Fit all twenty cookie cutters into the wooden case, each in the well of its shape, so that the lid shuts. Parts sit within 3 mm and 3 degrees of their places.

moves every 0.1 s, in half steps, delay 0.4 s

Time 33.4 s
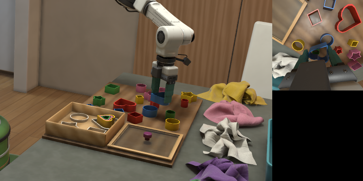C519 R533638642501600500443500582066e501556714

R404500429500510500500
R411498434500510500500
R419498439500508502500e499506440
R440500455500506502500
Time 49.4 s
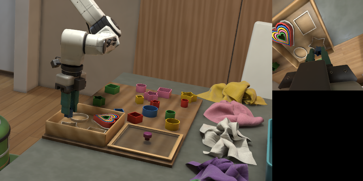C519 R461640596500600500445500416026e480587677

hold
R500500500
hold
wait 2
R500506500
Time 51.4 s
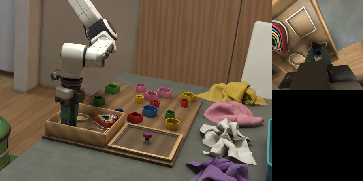C519 R461651596500600500444500417031e477590678

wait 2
R500482500
R500464502e514486499
R505454506e520482504
R515456515500498500513
R533472535
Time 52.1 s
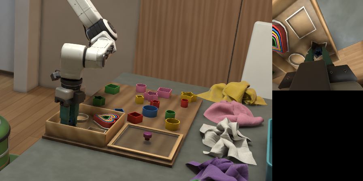C519 R461650596500600500444500417031e477590678

R553490555500498500500
R570498572500498500500
R579500583500496500500e516490590
R583500588e514484592
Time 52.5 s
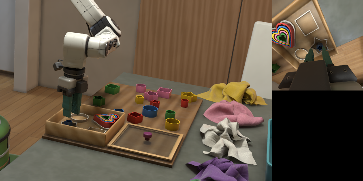C519 R465642600500600500445500416031e481587682

R585500588502498500500e508482587
R585500588502496500500e503482583
R585500588500496500500e499480580
R585498590500496500500e498478574
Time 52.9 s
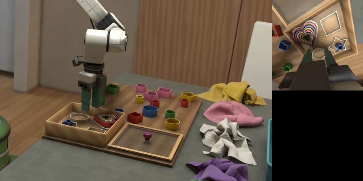C519 R481642617500600499447499415044e484586701

R583498588e496478568
R585500588502496500500e495478560
R585500588e495478554
R585498588500496500500e496476550
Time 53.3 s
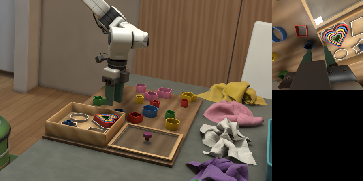C519 R500642637500600499449499414044e484581718

R583500588e496476544
R579504583500498498500e497480534
R570510572500496498500e498484524
R552514553
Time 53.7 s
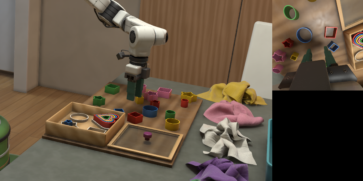C519 R518642656499600500451500413044e483577730

R531518535
R515516515
R504510504
hold
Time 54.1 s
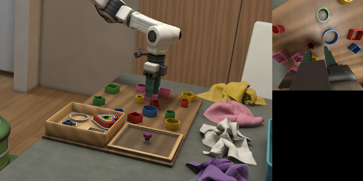C519 R533644671500600500453500412044e482573736

hold
R500500500
hold
hold
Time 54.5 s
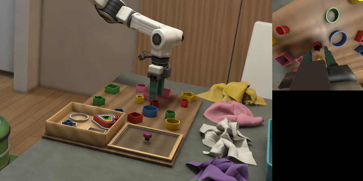C519 R535646673500600500453500412044e482574736

R500510498
R502522496
R502532496
R502534498500502500489
R500524500
R500510500
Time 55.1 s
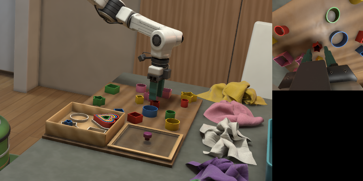C519 R535649673500600500453500412044e481575735

R500502500
hold
hold
hold
